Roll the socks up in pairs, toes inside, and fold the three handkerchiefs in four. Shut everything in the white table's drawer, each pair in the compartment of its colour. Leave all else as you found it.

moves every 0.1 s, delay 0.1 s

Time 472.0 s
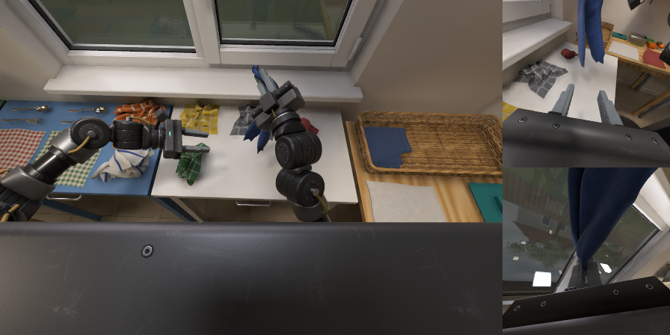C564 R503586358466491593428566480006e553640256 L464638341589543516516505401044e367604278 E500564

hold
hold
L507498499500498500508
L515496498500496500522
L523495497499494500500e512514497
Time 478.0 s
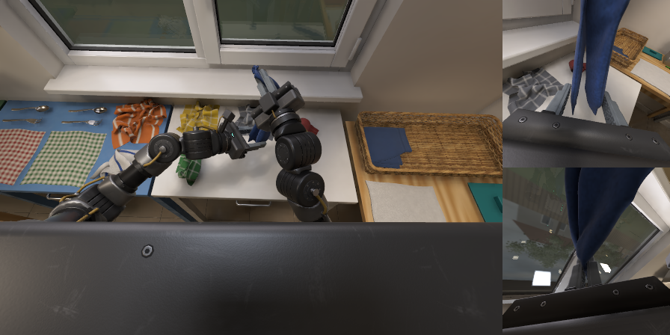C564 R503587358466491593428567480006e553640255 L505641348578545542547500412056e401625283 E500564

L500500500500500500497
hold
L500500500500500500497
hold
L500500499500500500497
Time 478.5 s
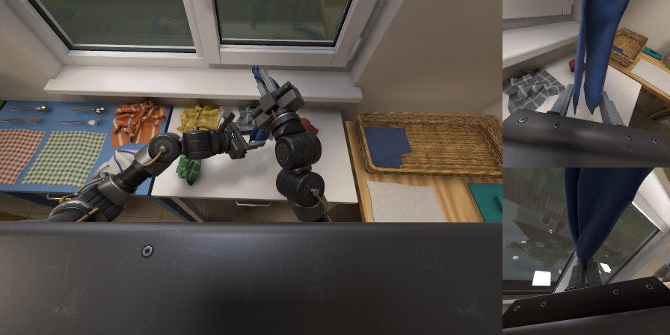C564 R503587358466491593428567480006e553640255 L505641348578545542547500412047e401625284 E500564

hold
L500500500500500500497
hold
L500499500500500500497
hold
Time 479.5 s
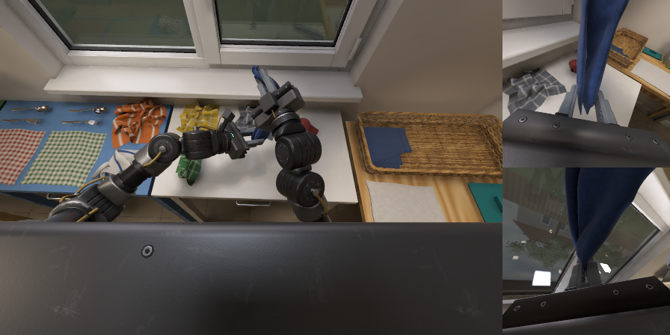C564 R503587358466491593428567480006e553640255 L505641348578545542547500412032e400625283 E500564

hold
L500500500500500500497
hold
L501499500500500500497
hold
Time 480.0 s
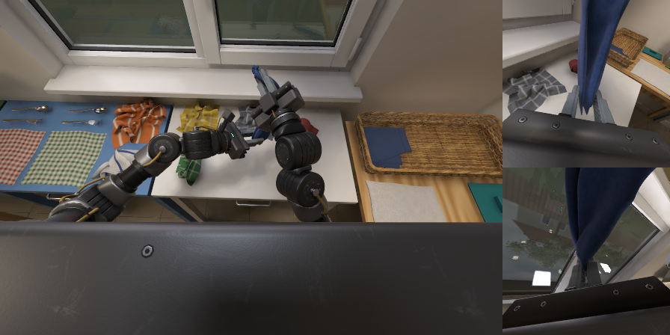C564 R503587358466491593428567480006e553640255 L505641348578545542547500412026e400625283 E500564

L500500499500500500497
hold
L500500500500500500497
hold
L500500500500500500497
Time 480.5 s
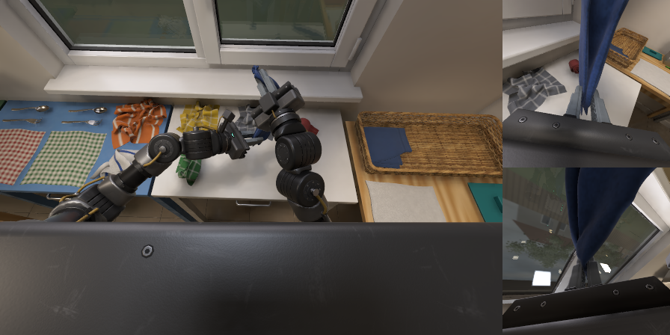C564 R503587358466491593428567480006e554640255 L505641348578545542547500412017e401625284 E500564

hold
L500500500500500500497
hold
L500499500500500500497
hold
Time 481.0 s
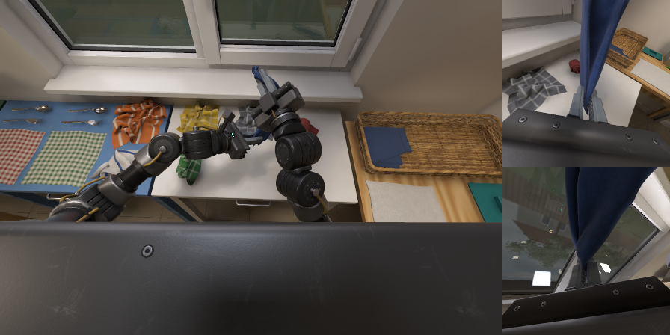C564 R503587358466491593428567480006e554640255 L505641348578545542547500412006e401625284 E500564

L500500500500500500497
hold
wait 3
L500500500500500500506
hold
R503501497499499500500 L499499500501501499500
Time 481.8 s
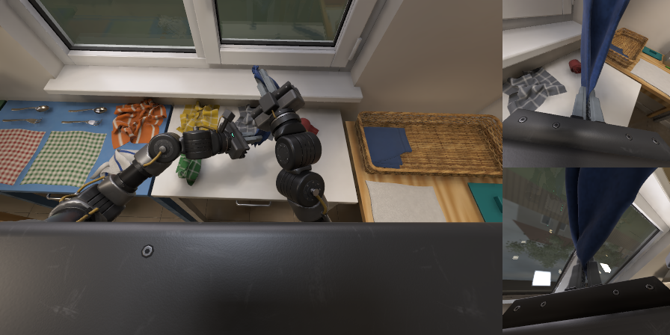C564 R503587358466491593428567480006e553640255 L505641348578545542547500412004e401625284 E500564

R507502493497496501500 L496496501502502499500
R511503488495491503500 L493494502502502498500
R515505484494488504500 L491491503503503497500
R517508482493487503500 L491490503504503497500
R516510481493486503500 L491489502504503497500
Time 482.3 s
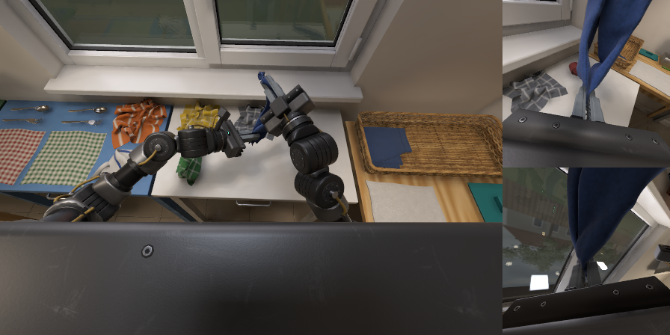C564 R508588353456495590428562468006e571640258 L503639349581542541544502410004e398624283 E500564

R513512482492486503500 L491488502503503497500
R511513482492486504500 L491487502503504496500
R508514482492486504500 L493486501504504496500
R505515482493486503500 L493486500504503497500
R503516482492486503500 L495484499504503496500
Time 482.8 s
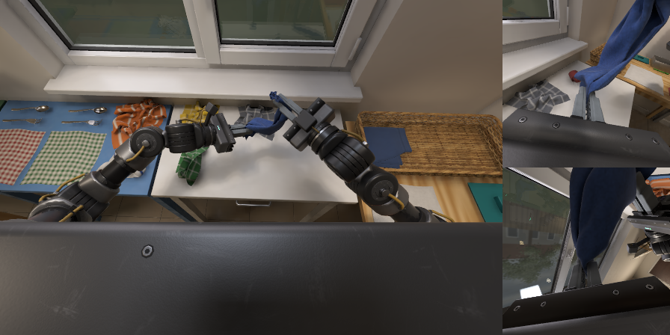C564 R514594343436503577435552444006e610625265 L498632350586534538539505408004e392621283 E500564

R501517482491486504500 L495482499505504494500
R501520482491486504500 L495481499507505492500
R500523481492486503500 L496479498507505491500
R499525481492487503500 L497477497506505491500
R499526482491487503500 L497476497506504492500
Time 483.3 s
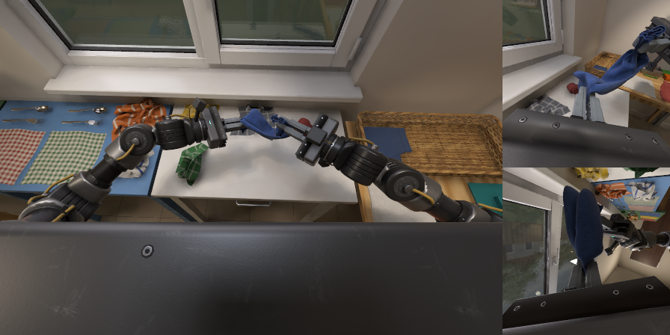C564 R515605334419508558449538423006e627613265 L495622350592520535533510406004e388620282 E500564

R499527484491487503500 L497476497507504492500e499502497
R499528488492487503500 L498477497507505491500
R499527492492487504500 L500478496507505490500
R499527495492488504500 L501478495507504489500
R498527498492488505500 L504478493507503488500
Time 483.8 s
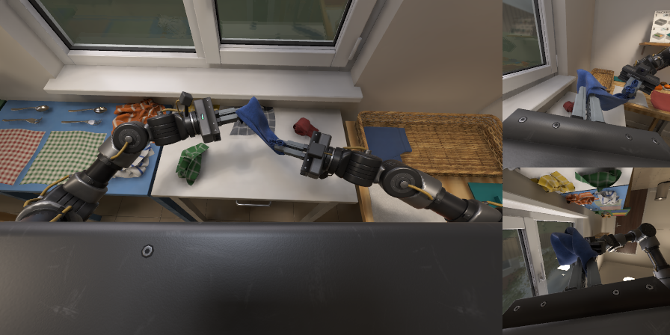C564 R515619326407510536467522408006e630609264 L494610348596501528527517405004e387620281 E500564

R497527500492489506500 L507479490507504487500
R498527502492490506512 L508480488507504486500
R500528503493491506500 L507484489507503487500
R505528504495493507540 L505487490505503490500
R512527505496496508540 L503490490503503492500
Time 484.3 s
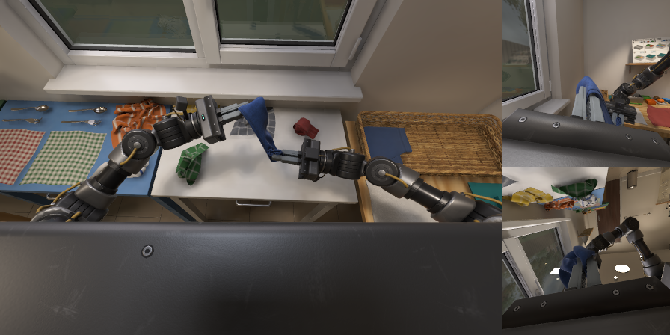C564 R514632326402503518482507402006e625613270 L497600343595478521526523406004e392624278 E500564

R514522506497498508540 L503494491502502494500
R512516505498499506531 L502497493502501496500
R508509504 L501499496501501498500
R503504502500500501500 L500500498
hold
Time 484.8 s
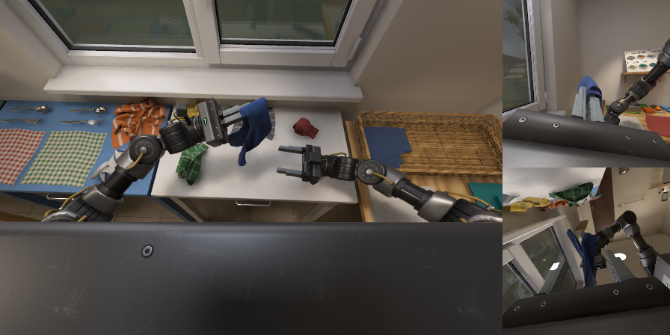C564 R520644329401492512488499401070e621616271 L499596339593466516526525407004e395626276 E500564

hold
hold
hold
hold
hold
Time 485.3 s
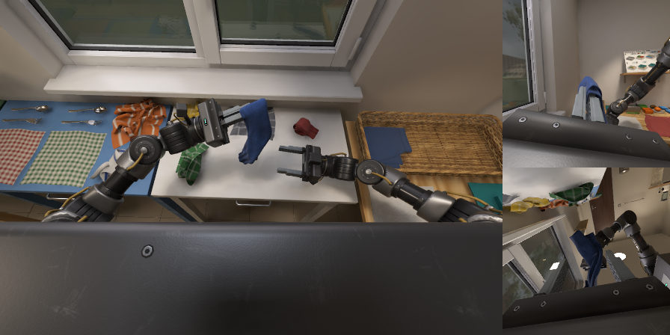C564 R520644329401491512488499401070e620616271 L499596339593466516525524406004e395626276 E500564

hold
hold
hold
hold
hold
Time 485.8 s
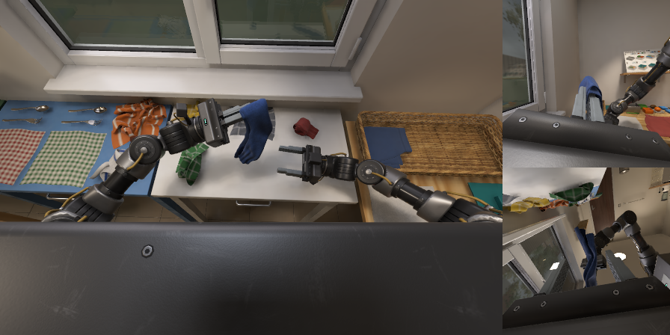C564 R520644329401491512488499401070e620616271 L499596339593466516525524406004e395626276 E500564

hold
hold
hold
hold
hold
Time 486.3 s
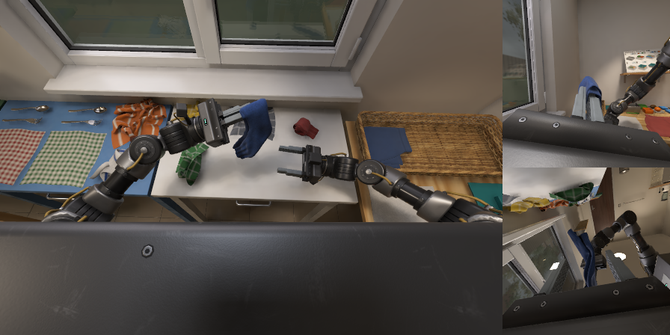C564 R520644329401491512488499401070e620616271 L499596339593466516525524406004e395626276 E500564

hold
hold
hold
hold
hold
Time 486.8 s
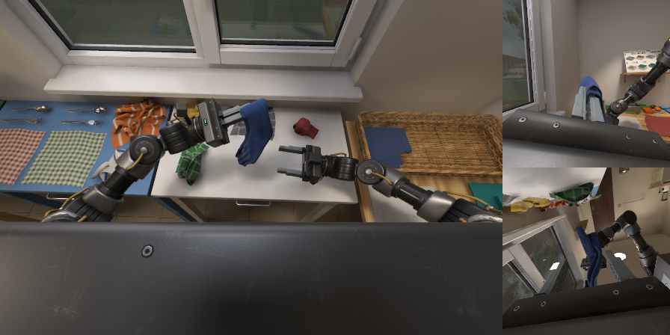C564 R520644329401491512488499401070e620616271 L499596339593466516525524406004e395626276 E500564

hold
hold
hold
hold
hold
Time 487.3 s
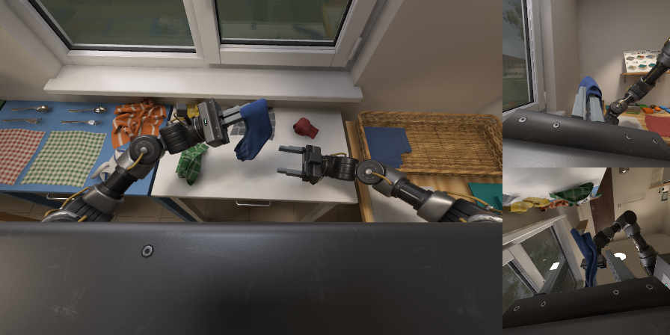C564 R520644329401491512488499401070e620616271 L499596339593466516525524406004e395626276 E500564

hold
hold
hold
hold
hold
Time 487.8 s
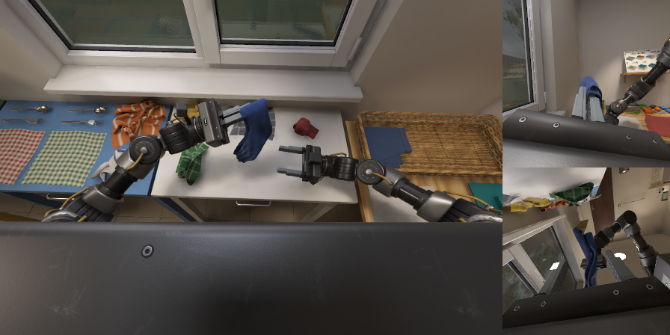C564 R520644329401491512488499401070e620616271 L499596339593466516525524406004e395626276 E500564

hold
hold
hold
hold
hold
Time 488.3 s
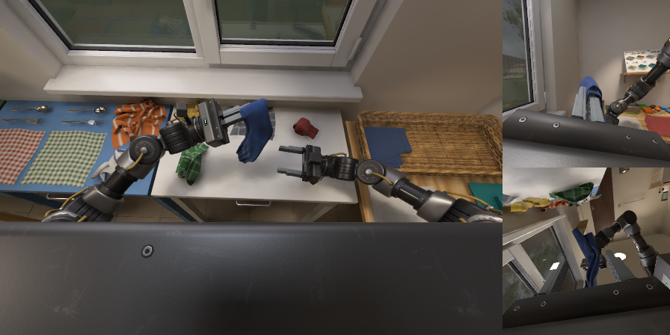C564 R520644329401491512488499401070e620616271 L499596339593466516525524406004e395626276 E500564

hold
hold
hold
hold
hold
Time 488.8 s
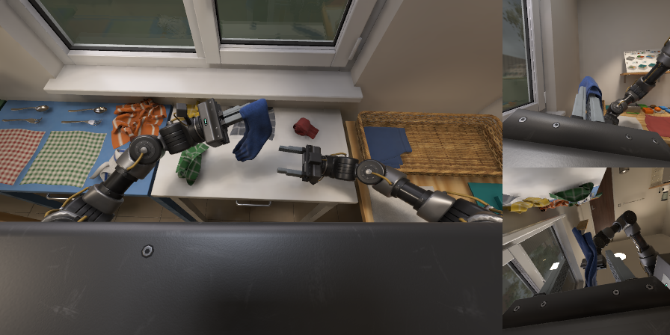C564 R520644329401491512488499401070e620616271 L499596339593466516525524406004e395626276 E500564

hold
hold
hold
hold
hold
